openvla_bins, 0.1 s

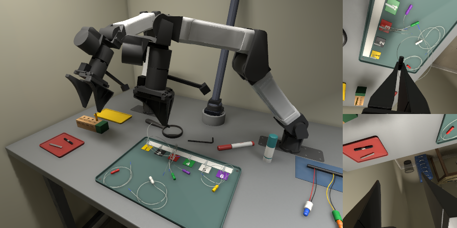R -265 -25 656, -34 93 -17, 84 22 -51, 75. L -17 22 554, -17 92 36, -28 30 -91, 7. Camera 422, -1 -89 -46

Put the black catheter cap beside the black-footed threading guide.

128 128 128 128 128 128 255 126 125 137 121 159 137 15
